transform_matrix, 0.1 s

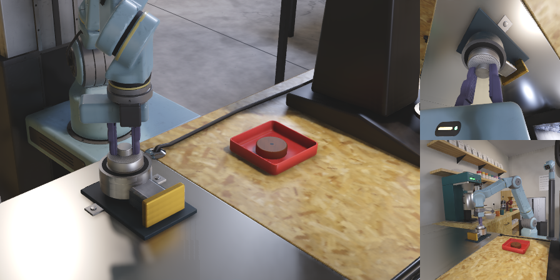R 484 -251 1015, 0 1 -100, 63 77 0, 23. Camera 1244 -851 1597, -60 62 -51, 70 71 3
matrix: -0.775 0.632 -0.004 0.484 0.632 0.775 0.006 -0.251 0.007 0.002 -1.000 1.015; gripper: 0.023

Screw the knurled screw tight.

matrix: -0.395 0.919 -0.007 0.489 0.919 0.395 -0.003 -0.256 0.000 -0.008 -1.000 1.016; gripper: 0.013
